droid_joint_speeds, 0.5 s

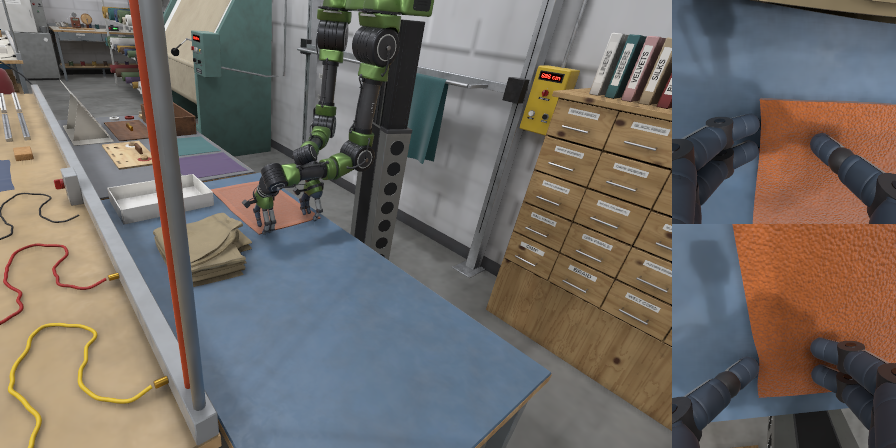R joints -60 2 88 30 -66 125, 256 181 18, 2 -4 -100, 32 -95 4, 40, tips 0 -28 145, 12 29 146, -12 28 146. L joints 15 -2 92 41 -88 93, 458 249 18, 1 -1 -100, 32 -95 1, 39, tips 0 29 145, 12 -27 147, -12 -27 147. Torso joints 731. Base. Camera 677 1522 737, -33 -82 -47, -94 33 8

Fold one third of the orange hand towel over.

[0.02, -0.03, 0.03, 0.01, -0.02, -0.02, 0.80, 0.000, 0.015, 0.000, 0.000, -0.011, 0.000, 0.000, -0.009, 0.000, -0.03, 0.01, -0.01, 0.00, 0.02, 0.03, 0.81, 0.000, -0.011, 0.000, 0.000, 0.015, 0.000, 0.000, 0.015, 0.000, 0.000, 0.000, 0.000, 0.000]
